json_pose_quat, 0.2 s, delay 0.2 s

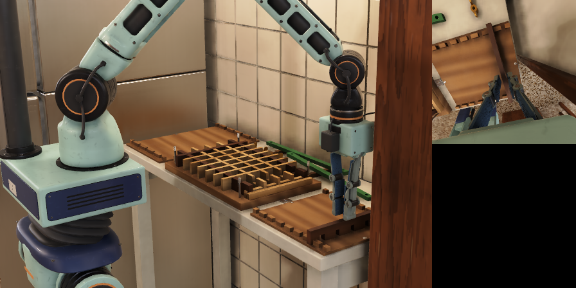R 425 -333 58, 0 0 -100, 1 -100 0, 20. Base. Camera -465 -1295 590, 50 81 -29, 85 -53 -3
{"arm": {"position": [0.425, -0.333, 0.058], "rotation": [0.000, 1.000, 0.004, 0.002], "gripper": 0.020}, "base": [0.000, 0.000, 0.000]}

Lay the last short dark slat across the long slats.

{"arm": {"position": [0.425, -0.332, 0.037], "rotation": [0.000, 1.000, 0.001, 0.002]}}
